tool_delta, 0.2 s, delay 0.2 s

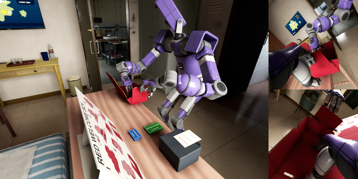R -52 479 941, 0 100 -3, 39 -2 -92, 96, tips 16 -8 122, 21 106 124, 4 107 125, -13 107 122. L 65 395 778, -30 93 22, 66 37 -65, 46, tips 15 -16 125, 23 -77 125, 6 -77 125, -10 -41 66. Base. Camera 1254, -1 43 90, 100 2 0

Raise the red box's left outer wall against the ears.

R502497511504502500499t499500500i500501499m500497502r500500500 L504487529498493515501t500500500i500500500m500500500r500500500 B500500500
